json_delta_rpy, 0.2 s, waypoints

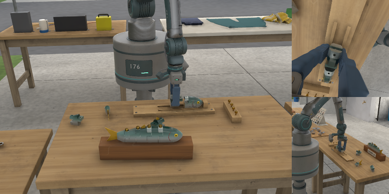R 438 208 49, 0 0 -100, -98 -19 0, 31. Base. Camera 1603 261 631, -89 -14 -44, -14 99 -2

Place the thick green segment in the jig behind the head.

{"arm": {"position": {"x": -0.6, "y": 3.0, "z": -5.2}, "grip": 0.28}, "base": {"forward": 0.0, "left": 0.1, "turn_left": 0.0}}
